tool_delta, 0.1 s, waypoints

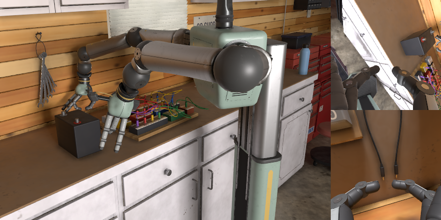R -453 585 1675, -10 99 -13, -78 -15 -61, 20, tips 0 -20 129, 23 103 129, 0 18 131, -23 102 129. L -192 398 997, -46 79 41, -8 -50 86, 23, tips 0 21 145, 23 -98 133, 0 -20 147, -23 -103 129. Base. Camera 658, -1 33 94, 100 2 0

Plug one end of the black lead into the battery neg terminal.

R483493513503496499501t500500500i500500500m500500500r500501499 L500500500500500500501t500500500i500496496m500499499r500500500 B501500501
